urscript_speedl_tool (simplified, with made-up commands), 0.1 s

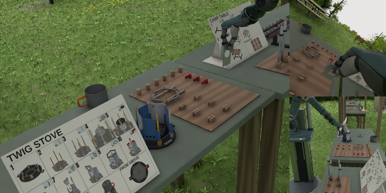R 271 506 1250, -16 99 4, -57 -13 81, 0, tips 15 40 124, 21 52 126, 4 54 125. Base. Camera 737, -5 49 87, 100 10 0

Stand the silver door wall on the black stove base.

speedl(in_tool([0.000, 0.000, 0.000, 0.00, 0.00, 0.00]), a=5)
rq_move(255)
set_thumb([0.000, 0.000, 0.000])
set_index([0.000, 0.000, 0.000])
set_middle([0.000, 0.000, 0.000])
set_base([-0.184, 0.000, -0.06])
